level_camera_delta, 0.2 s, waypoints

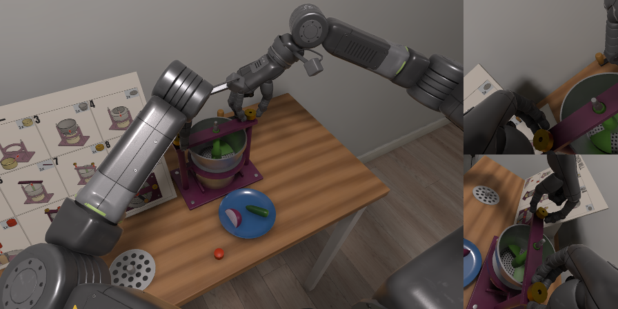R 56 477 556, 0 100 0, -98 0 -18, 21, tips 15 29 125, 24 65 125, 6 65 125, -10 40 64, -22 39 59. L -102 479 472, 0 100 -1, 47 -1 -88, 26, tips 15 -23 124, 23 -65 125, 6 -65 125, -10 -40 66, -21 -39 60. Base. Camera 666, 2 75 67, 100 -2 0

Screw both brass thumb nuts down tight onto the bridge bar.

R500502500500557500484t500511497i499493498m500494498r500500496l501500497 L500500500501557499491t501490498i500502499m500502499r500500498l500500498 B500500500
